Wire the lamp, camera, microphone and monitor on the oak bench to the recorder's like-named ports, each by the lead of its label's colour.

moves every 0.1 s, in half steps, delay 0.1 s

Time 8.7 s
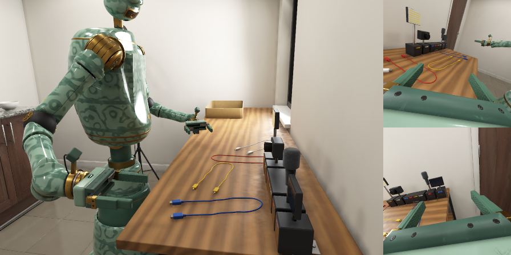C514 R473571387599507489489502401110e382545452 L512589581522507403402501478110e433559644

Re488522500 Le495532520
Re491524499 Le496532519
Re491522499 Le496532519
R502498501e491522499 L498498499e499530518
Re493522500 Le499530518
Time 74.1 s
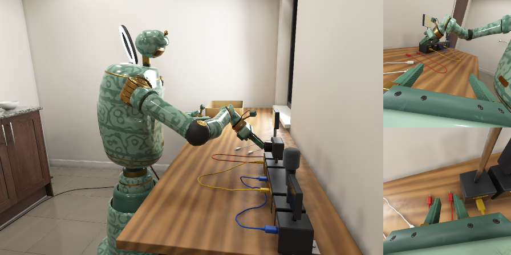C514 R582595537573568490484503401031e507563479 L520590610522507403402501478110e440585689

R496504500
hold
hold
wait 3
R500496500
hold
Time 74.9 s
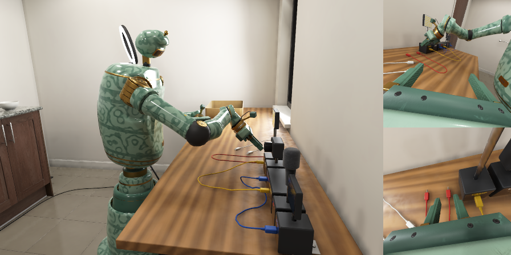C514 R581597537570571489485500401031e507563479 L520589610522507403402501478110e440585689

hold
hold
R513524498500500500515
R528550496
R534560495
R531554495
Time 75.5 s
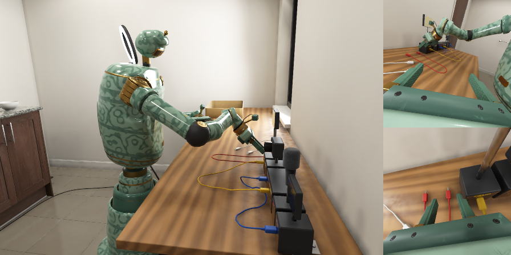C514 R584602536570571489485500401046e507564481 L520589610522507403402501478110e440585689

R518534494
hold
R500500500
hold
hold
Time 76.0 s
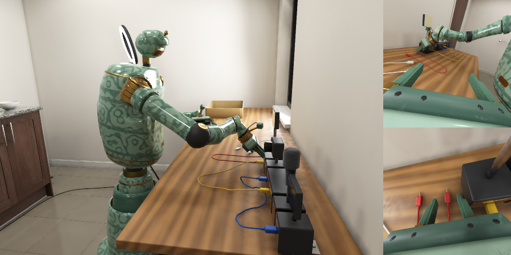C514 R588609535570571489485500401046e507566483 L520589609522507403402501478110e440585689

hold
R516512496500506500481
R532522494500510500500
R525520497500508500500
R509512501
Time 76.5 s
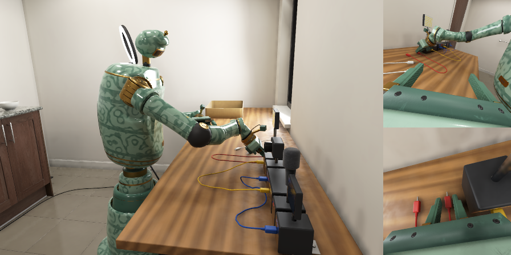C514 R593613535569571486480500402027e508567486 L520590610522507403402501478110e440585689

R499512502
R497514501
R498514499
R500512500
hold
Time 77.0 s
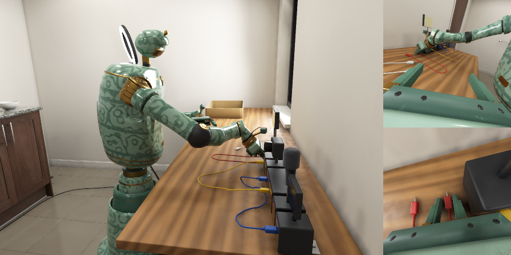C514 R593615535570570486480500402027e508568488 L520589610522507403402501478110e440585689

hold
R498506499501502503500
R497502498501506503493
R497500498
hold
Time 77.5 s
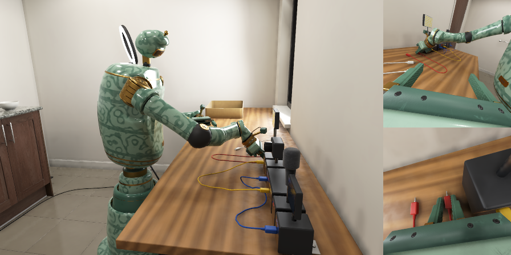C514 R593615535569571484477500403019e508568488 L520590610522507403402501478110e440585689

hold
R498500499500500500480
hold
R496498500
R476488504
